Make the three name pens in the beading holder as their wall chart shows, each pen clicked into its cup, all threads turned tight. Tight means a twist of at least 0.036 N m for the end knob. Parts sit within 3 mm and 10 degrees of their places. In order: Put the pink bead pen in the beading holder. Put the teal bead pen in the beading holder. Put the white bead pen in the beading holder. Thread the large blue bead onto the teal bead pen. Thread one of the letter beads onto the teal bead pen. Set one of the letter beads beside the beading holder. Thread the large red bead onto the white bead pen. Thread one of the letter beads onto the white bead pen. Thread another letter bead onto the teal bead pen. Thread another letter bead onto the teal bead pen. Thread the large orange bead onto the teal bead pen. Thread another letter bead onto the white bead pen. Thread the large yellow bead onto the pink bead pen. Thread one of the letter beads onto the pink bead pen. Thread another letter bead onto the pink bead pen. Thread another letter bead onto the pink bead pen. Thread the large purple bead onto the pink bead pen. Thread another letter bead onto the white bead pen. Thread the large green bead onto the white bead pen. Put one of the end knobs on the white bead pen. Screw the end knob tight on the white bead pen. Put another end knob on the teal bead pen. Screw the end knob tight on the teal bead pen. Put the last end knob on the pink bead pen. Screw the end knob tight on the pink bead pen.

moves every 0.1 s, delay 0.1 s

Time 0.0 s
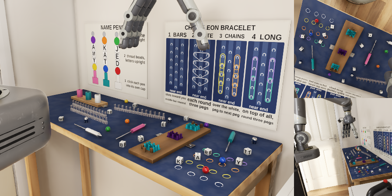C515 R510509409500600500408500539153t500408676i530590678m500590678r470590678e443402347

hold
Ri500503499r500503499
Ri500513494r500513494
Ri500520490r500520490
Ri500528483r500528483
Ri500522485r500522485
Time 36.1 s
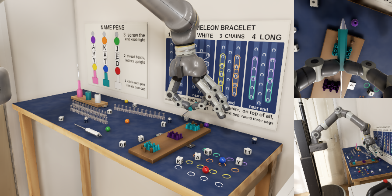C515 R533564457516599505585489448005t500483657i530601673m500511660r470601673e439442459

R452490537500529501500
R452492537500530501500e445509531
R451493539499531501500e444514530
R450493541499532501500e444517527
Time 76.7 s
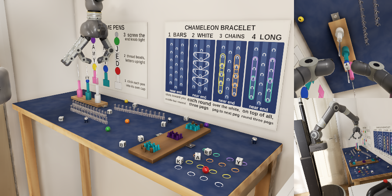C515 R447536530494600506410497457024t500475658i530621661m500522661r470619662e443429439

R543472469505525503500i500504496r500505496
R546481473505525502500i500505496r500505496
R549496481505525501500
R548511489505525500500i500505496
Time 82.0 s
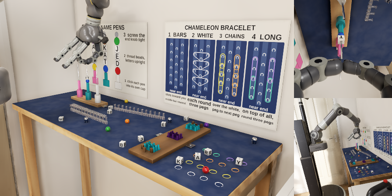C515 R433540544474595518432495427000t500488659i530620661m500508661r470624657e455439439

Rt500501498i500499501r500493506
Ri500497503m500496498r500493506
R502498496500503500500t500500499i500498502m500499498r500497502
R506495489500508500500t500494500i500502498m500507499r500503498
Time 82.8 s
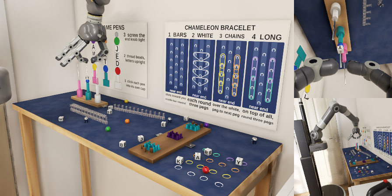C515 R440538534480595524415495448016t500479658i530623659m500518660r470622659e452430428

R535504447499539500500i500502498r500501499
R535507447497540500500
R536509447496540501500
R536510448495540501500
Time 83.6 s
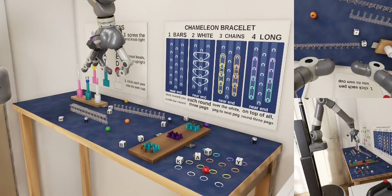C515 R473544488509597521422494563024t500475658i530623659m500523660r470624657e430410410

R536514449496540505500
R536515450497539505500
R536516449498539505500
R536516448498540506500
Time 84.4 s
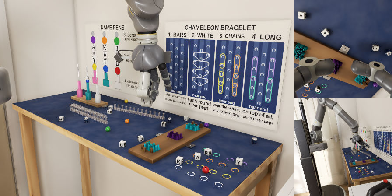C515 R505558442505600504535494593024t500475658i530623659m500523660r470624657e442417407

R534519448503540504500
R533519447504539503500
R532520446504539502500
R530521446504539501500e521521476
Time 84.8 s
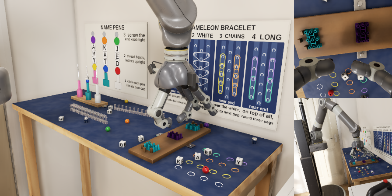C515 R521566419501600507584495555024t500475658i530623659m500523660r470624657e454425399

R526521450503537500500
R521520455502533499500
R514516467500524499500
R508511480500515499500
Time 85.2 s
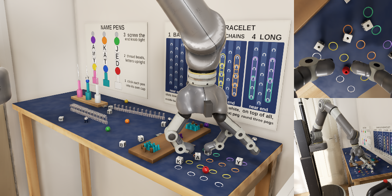C515 R533576397504599511600496500024t500475658i530623659m500523660r470624657e463435391

R504506491500507499500
R501502497499502499500
hold
hold
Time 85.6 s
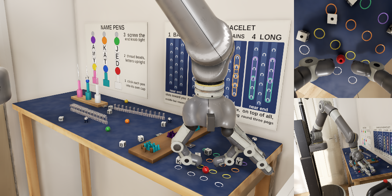C515 R536579391506599510599495485024t500475658i530623659m500523660r470624657e465437390

hold
hold
R499506501t500506500i500502498m500496500
R499512501
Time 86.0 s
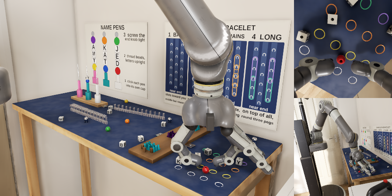C515 R536579391507599509599495486024t500475658i530623659m500522660r470624657e465437390

R499511500m500496500
R500506500t500504500m500496500
Rm500496500
Rt500503500m500496500
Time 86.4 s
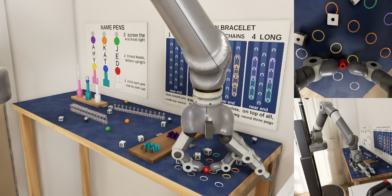C515 R535583391506599509599495486013t500481658i530622660m500517660r470624657e466439390

Rt500503500m500496501
Rt500499499m500499500
Rt500501498i500501499m500497498r500497503
Ri500496503m500496497r500493506
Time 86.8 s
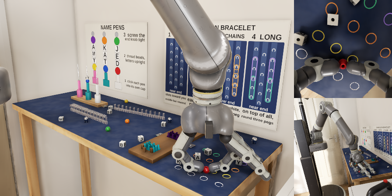C515 R535583391507599509599495486010t500482658i530622660m500515660r470624657e466439390

R499497500t500503499i500494505m500495498r500493506
R497492500i500494505r500492506
R491483500500503500500i500496503m500497499r500492506
R484474501500507500500t500503499r500492506
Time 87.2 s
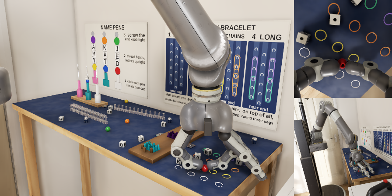C515 R534581391507599509599495485008t500483658i530614666m500513659r470616664e465438390

R474466507500511500500m500496499r500492505
R466462515500514500500i500499501m500496498r500493505
R462464525500515500500t500503498i500498501r500494503
R462467534500516501500i500499501r500495503
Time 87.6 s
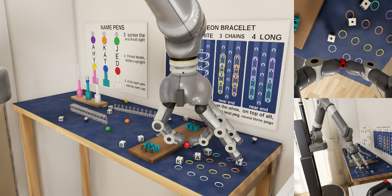C515 R522566396509599508594494467008t500483658i530612667m500514660r470607670e453425395

R464471542500516501500
R466474546500516501500r500496502
R467477548500516501500
R468479550500516501500
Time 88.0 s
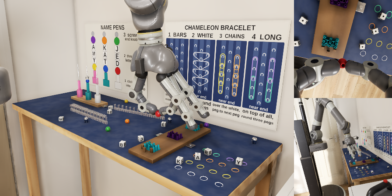C515 R506553414511599506583494445008t500483658i530609669m500514660r470602673e434412406

R470481552500516501500
R471483553500516501500
R471485554500516501500
R472486554500516501500
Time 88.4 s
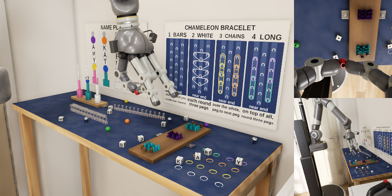C515 R492545436512599503567494426008t500483658i530610669m500514660r470600674e418406414

R472487555500516501500
R473487555500516501500
R474489556500516500500
R474491556500516500500e495502514
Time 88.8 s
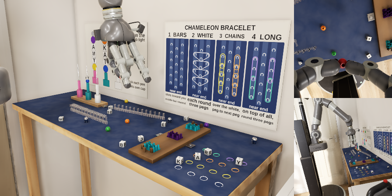C515 R479539460512599500546494412008t500483658i530610669m500514660r470600674e410405419

R474492556501516501500
R475492556501516501500
R475494557501516500500
R475496558500515500500
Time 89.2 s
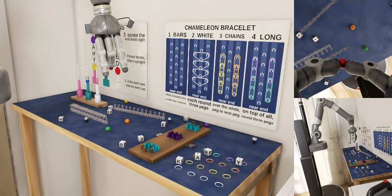C515 R467535485512599497523494403008t500483658i530610669m500514660r470600674e407407427

R475498557500513500500
R476499557501510500500
R476502557501506500500
R477506554501503500500
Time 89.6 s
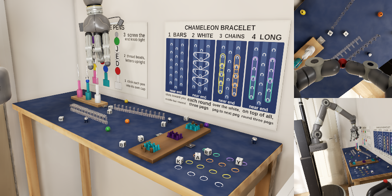C515 R456534511511599494504494400008t500483658i530610669m500514660r470600674e406412441

R480510547
R483511538
R489510525
R495507513
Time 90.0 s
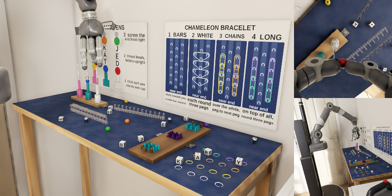C515 R447539530511599494503494400008t500483658i530610669m500514660r470600674e404420455

R498503504
R500501500
hold
hold
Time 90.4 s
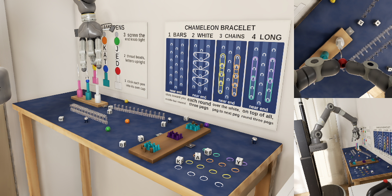C515 R446540532511599495503495400008t500483658i530610669m500514660r470600674e404422457

R500500501
hold
R500503501
R500506500
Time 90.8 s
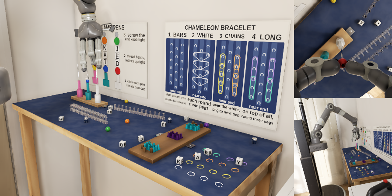C515 R446540532511599495503495400008t500483658i530610669m500514660r470600674e404422457

R500514500
R500522500
R500531500
R500536500
